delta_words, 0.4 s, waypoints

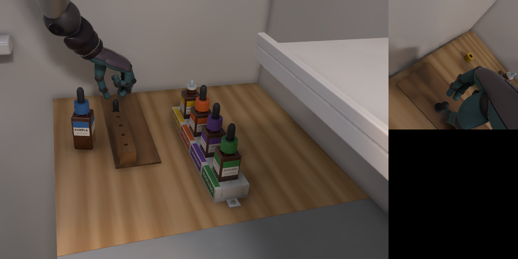R -172 469 899, 0 100 0, 85 0 53, 23, tips 15 28 124, 24 66 125, 6 66 125, -10 40 66, -21 39 60. Base. Camera 534, 4 53 85, 100 -7 0

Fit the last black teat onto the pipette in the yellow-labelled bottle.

R right 1 down 27 close 8t500506500i500494500m500495500r500500500l501500499 B500500500
